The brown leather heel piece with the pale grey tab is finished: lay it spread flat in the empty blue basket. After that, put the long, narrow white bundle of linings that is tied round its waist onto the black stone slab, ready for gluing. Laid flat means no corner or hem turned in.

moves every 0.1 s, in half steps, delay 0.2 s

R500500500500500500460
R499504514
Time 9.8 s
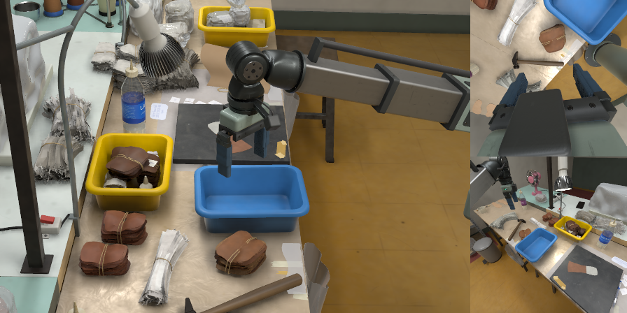C534 R510722574500600500571500570094e533673581

R498510535500502500500
R496518558500504500500
R495524575500506500500
R495526588500506500500
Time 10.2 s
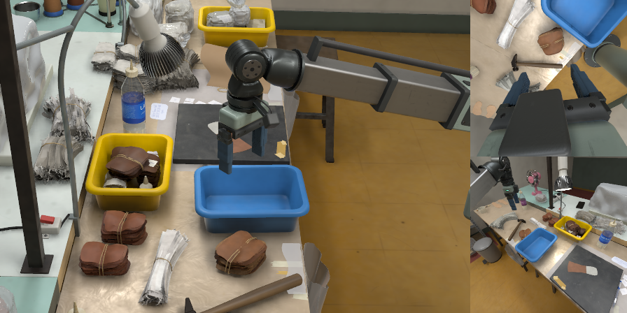C534 R510724578500600500572500569080e533674584

R496528598500506500500
R497530605500506500500
R495530606500506500500
R494530605501506502500
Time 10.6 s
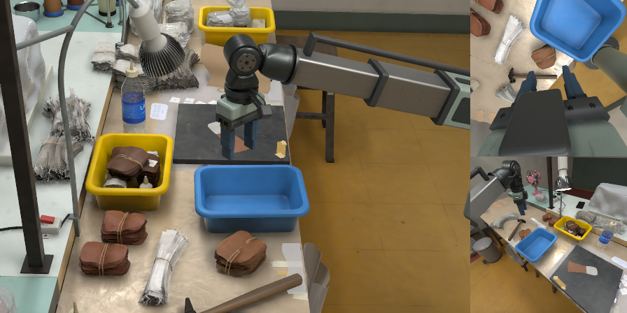C534 R509730598500600500575500566054e532679600

R492532606503506500500
R495530606502506499500
R494530605500506500500
R494530605500506500500
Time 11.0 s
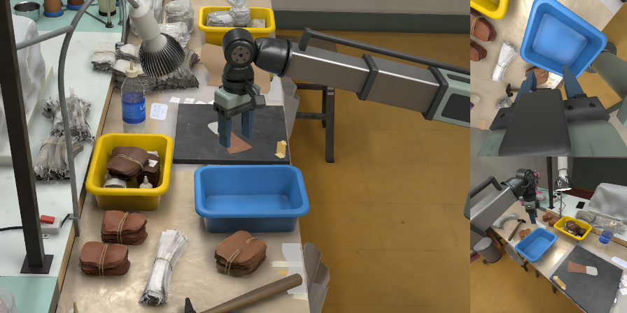C534 R508736620500600500578500563054e532685619

R494532605500506500500
R494530602501506502500
R494530605501508502500
R495530603502506499500
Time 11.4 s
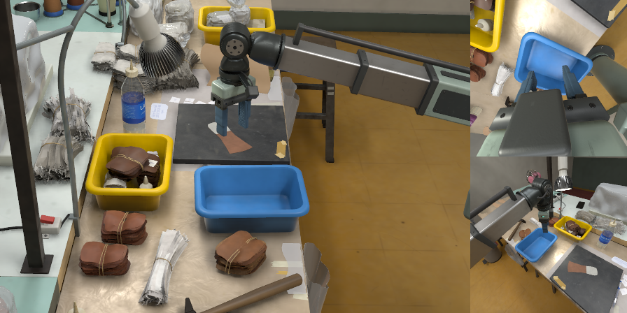C534 R506743642500600499581500559054e531690639

R495530603502506499500
R495530603500506500500
R494528602501506502500
R492530603501506502500
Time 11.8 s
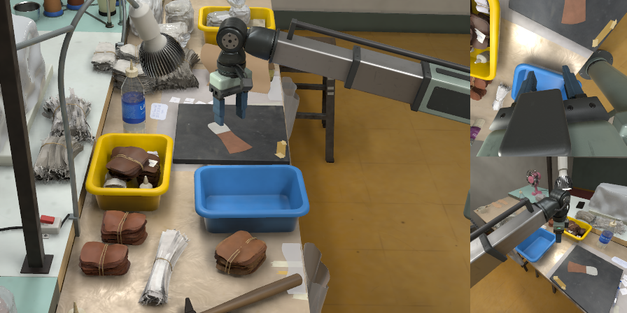C534 R505749665500600500583500555054e530696659

R495532606500508500500
R495536603500508500500
R496546598502506499500
R494562583502506499500
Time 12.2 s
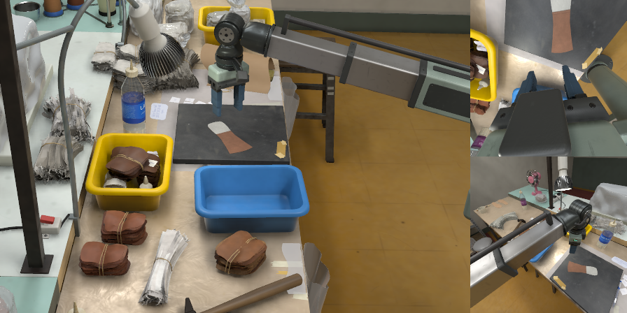C534 R504756687500600499586501551054e528702678

R494572565501506502500
R497578547501504502500
R499574527
R500562513
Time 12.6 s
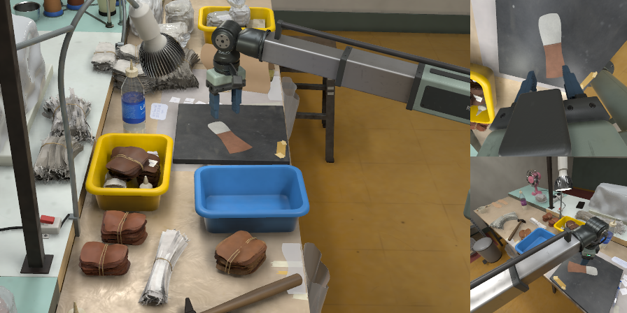C534 R503770703500600500588500547054e527712694

R501548504
R501528502
R500512500
hold
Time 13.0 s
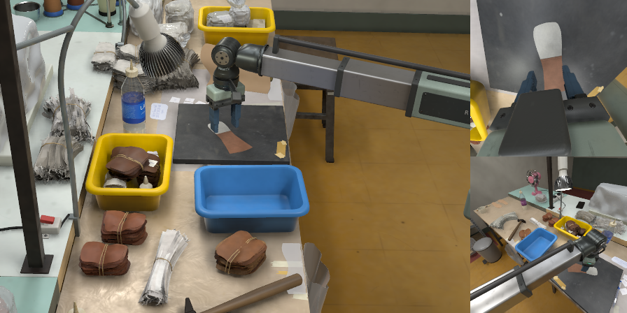C534 R503782706500600500588500547054e527724697

hold
R500500500
R501504502
R504508502
R504510502
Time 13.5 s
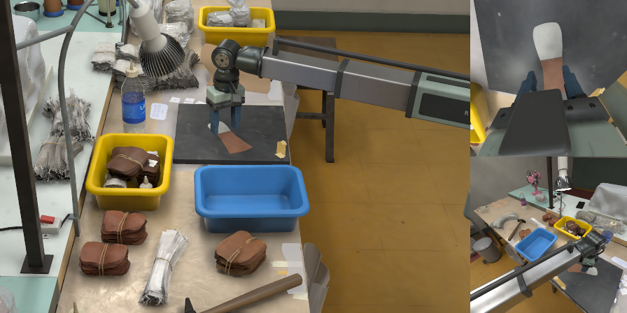C534 R503783706500600500588500547054e527726697

R504508502
R505508503
R505510503
R504510502
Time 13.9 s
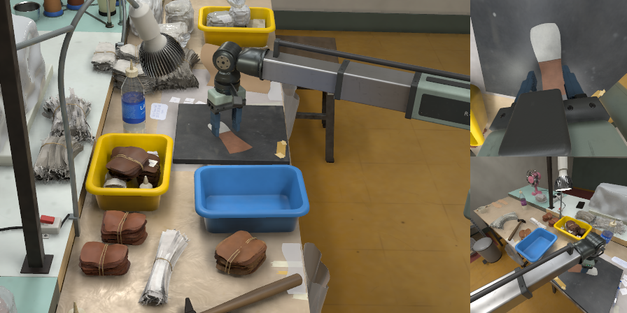C534 R504785706500600500588500547054e528727698

R504510502
R504510502
R501512502
R500512500
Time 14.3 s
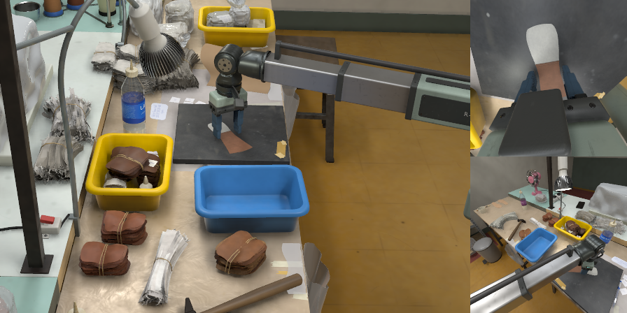C534 R505787707500600500588500547054e529729698

R500512500
R500512500
R500500500
hold
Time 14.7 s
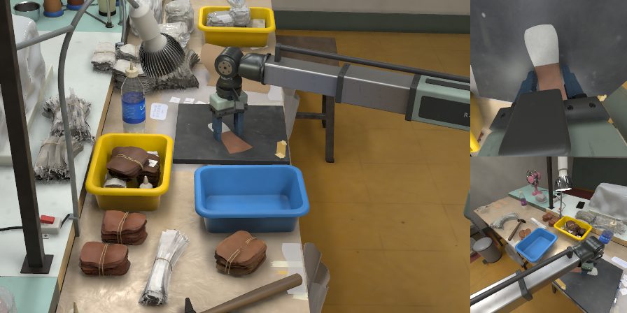C534 R505789707500600500588500547054e529731698

hold
hold
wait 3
R500502500500502500460
R500502500500502500460
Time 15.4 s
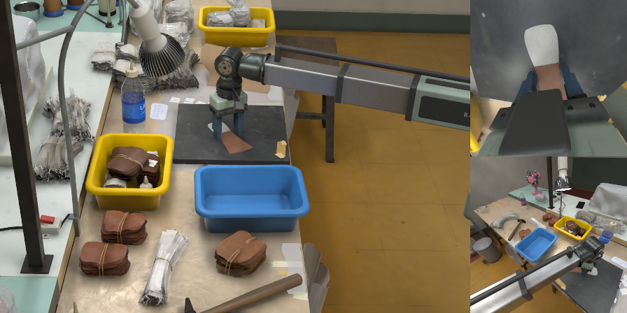C534 R505789707500600500588500547054e529731698

R500502500500500500460
hold
hold
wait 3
R500502500500500500460
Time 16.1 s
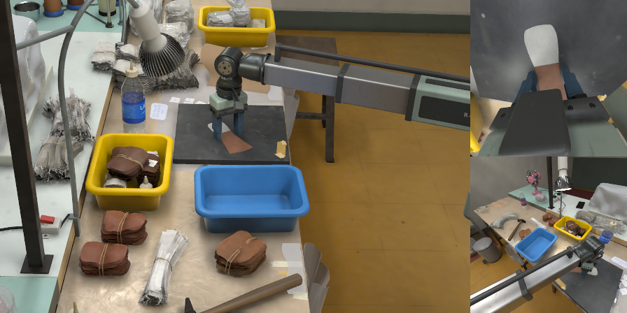C534 R505789707500600500588500547054e529731698

R499502498500500500490
R500502500500500500490
R500502500500500500490
R500502500500500500492
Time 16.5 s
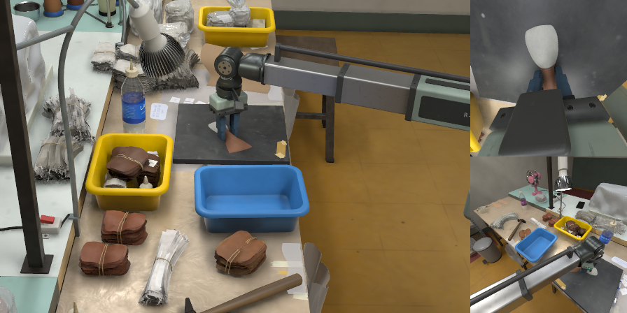C534 R505789707500600500588500547024e529731698

R500502500500500500491
R500502500500500500495
R500502500500500500495
R500502500500500500495
